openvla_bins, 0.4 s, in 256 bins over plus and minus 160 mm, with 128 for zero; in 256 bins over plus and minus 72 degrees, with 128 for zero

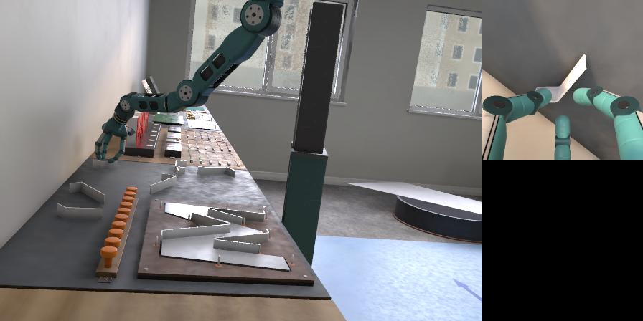R -518 -13 1776, -36 93 4, 47 22 -85, 31, tips 0 -24 153, 20 12 153, -21 12 152. Base. Camera 422, 11 -98 -19

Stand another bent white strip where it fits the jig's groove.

127 141 131 128 128 128 26 128 133 128 124 126 128 131 126 128 128 128 128
